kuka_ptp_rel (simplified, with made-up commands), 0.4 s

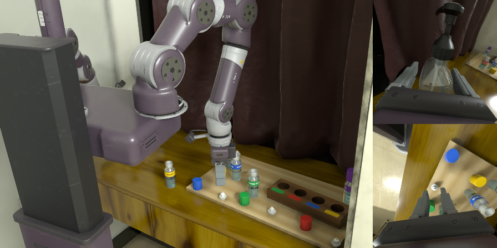R joints 21 47 40 117 0 -24 46, 245 -259 84, -1 0 -100, 92 40 -1, 30. L joints 25 93 29 24 -89 -79 -146, 589 190 124, 52 -84 -14, -85 -52 1, 81. Torso joints 824. Base. Camera -734 -704 770, 79 44 -42, 46 -88 -6

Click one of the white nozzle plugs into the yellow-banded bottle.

L: PTP_REL {A1 2.15, A2 -2.21, A3 1.69, A4 1.20, A5 -1.67, A6 -1.19, A7 -0.69}
